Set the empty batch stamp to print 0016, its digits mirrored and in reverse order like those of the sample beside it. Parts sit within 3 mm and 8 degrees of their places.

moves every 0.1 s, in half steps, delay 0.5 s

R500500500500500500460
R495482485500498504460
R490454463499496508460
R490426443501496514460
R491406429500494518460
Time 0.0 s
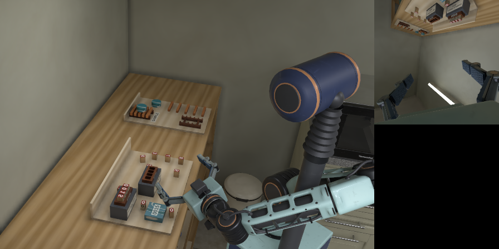C532 R500685477454514587422540452138e611636418

R496394421498494520460
R504392424498494520460
R506390424498492520460e525504513
R510390425496490518471e521502510
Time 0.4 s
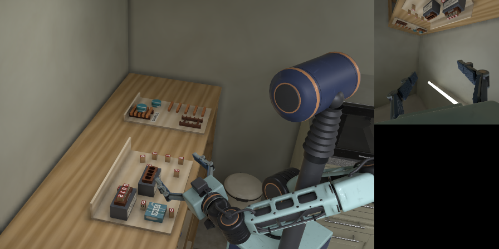C532 R498676470451512586421535450105e614636420

R513390427496490516500
R513390427496488516500
R515388427496486516500
R517388431496484516500
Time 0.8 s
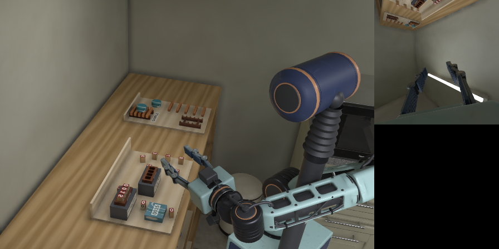C532 R499650451444507582420520444040e619635425

R521386434496482516500
R524384438496482516500
R528384445494482518500
R533382449492482521500
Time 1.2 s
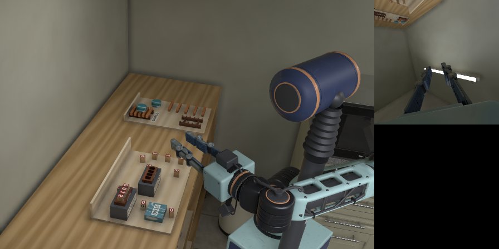C532 R502628437437504577424511436032e621633428

R542382460490482523500
R551380469487480525500
R560384482483478526500
R567390493479478528500
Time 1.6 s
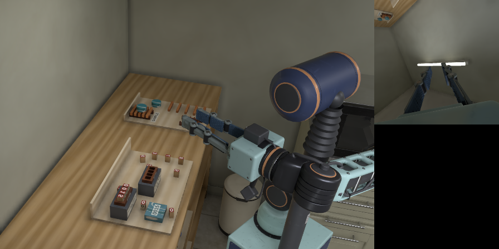C532 R509600421425500566434497425032e621630432

R575396510473478527500
R582406526470478523500
R581422552462476516500
R575444578457474508500
